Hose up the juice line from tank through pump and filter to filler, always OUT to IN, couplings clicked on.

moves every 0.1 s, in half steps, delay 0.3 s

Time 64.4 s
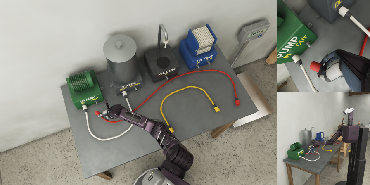C565 R428851374411544494538583540016t513525605i521557605m505551605r491536547l482535543e518818336

R489526528495526505500t502523492i498488497m500491496
R491524529497514504500t503525490i497486496m500490495
R494520523t503527488i497485495m500488494
R496508511t504530487i497483495m499486494
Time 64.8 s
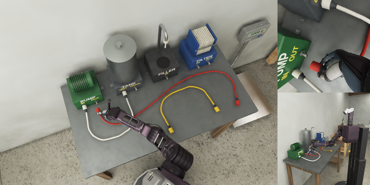C565 R427856379409539514542588524016t512526604i521557606m505552605r491536547l482535543e512819331

Rt503523491i498487496m499490496
Rt502522492
hold
R500500498500502500500
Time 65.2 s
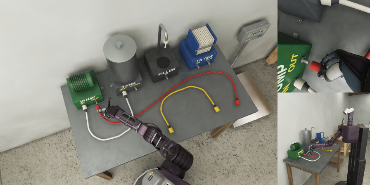C565 R425859383409539517542588521016t512526604i520557606m505552605r491536547l482535543e510817332

R498500500498510500500
R496498501498518500500
R494496501500516500500
R497498504
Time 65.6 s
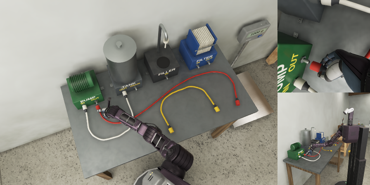C565 R425859384410539519542588520016t512526605i520557606m505552605r491536547l482535543e509817332

R499498508
R498498510
R496498509
R494498509
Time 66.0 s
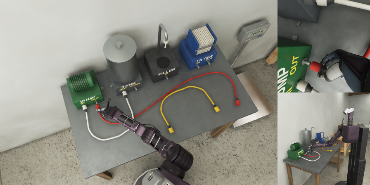C565 R424859385411539526544588516016t512526605i520557606m505552605r491536547l482535543e507817331

R494498509
R497498508
R497498506
Rt503523491
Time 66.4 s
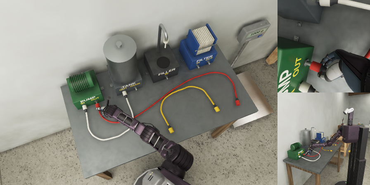C565 R423859387411539526544588516016t512526605i520557606m505552605r491536547l482535543e505815332

Rt504526490i498485496m500488495
Rt504528488i498484495m500487494
Rt505531486i498482494m500485493
R497496504498500498500t506536481i497479492m499482491
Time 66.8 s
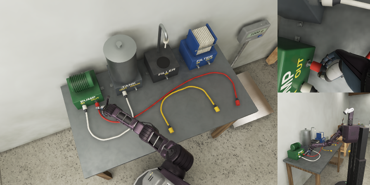C565 R423859388412539526544588516016t511526604i520557606m505552605r491536547l482535543e504814333

R497496508
R494494511498500500500t506537480i497479492
R494494513
R494496511498502500500i498478492
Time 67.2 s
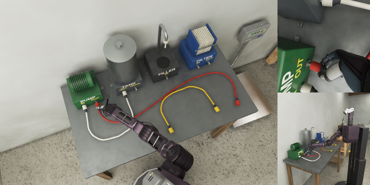C565 R423859389412540525545588515015t512526604i519557606m507552605r491536547l482535543e504813333

R494494511
R491494515
R491492517500500500500
R490492519500502500500
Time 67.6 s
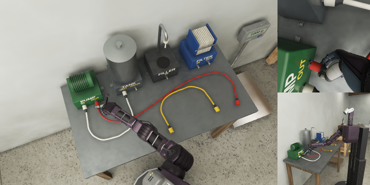C565 R422859390412541525545588513015t511527604i520557606m507552605r491536547l482535543e502811334

R488492522500502500500
R488492522
R488490520
R488492520502500502500
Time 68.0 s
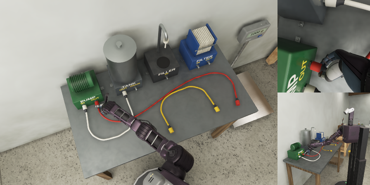C565 R422859392413543524546588511015t509527604i519557606m507553605r491536547l482535543e499808336

hold
hold
R493492507
R498494498
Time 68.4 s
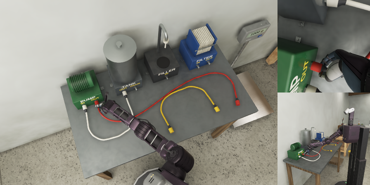C565 R422859392413543524546588511015t508527604i519557606m506553606r491536547l482535543e498807336

R501496494m498480490
R502496490
hold
hold
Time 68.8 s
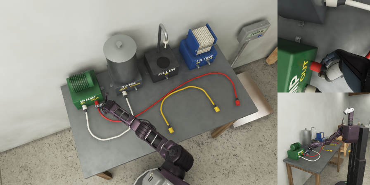C565 R422859391413542524546588511015t510527604i520557606m505553606r491536547l482535543e500810335

R503496492
hold
R503498492500500500500
hold
